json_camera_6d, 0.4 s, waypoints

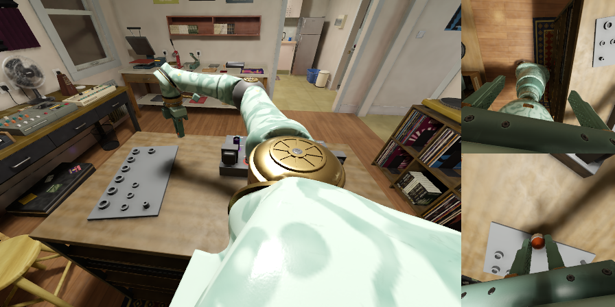R -207 -87 689, 0 78 63, 59 51 -63, 24. L -344 119 123, 0 78 63, 31 -60 74, 110. Base. Head -72 39. Camera 544, 0 -78 -63
{"right": {"position": [-0.207, -0.087, 0.689], "rotation": [0.808, -0.368, 0.461, 0.590, 0.508, -0.627], "gripper": 0.024}, "left": {"position": [-0.344, 0.119, 0.123], "rotation": [-0.951, -0.194, 0.241, 0.309, -0.597, 0.740], "gripper": 0.110}, "base": [0.000, 0.000, 0.000], "head": [-1.257, 0.682]}

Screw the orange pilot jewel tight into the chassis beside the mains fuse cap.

{"right": {"position": [-0.179, -0.107, 0.678], "rotation": [0.807, -0.368, 0.461, 0.590, 0.503, -0.631], "gripper": 0.000}, "left": {"position": [-0.345, 0.119, 0.123], "rotation": [-0.951, -0.191, 0.243, 0.309, -0.594, 0.743], "gripper": 0.110}, "base": [0.000, 0.000, 0.000], "head": [-1.256, 0.682]}
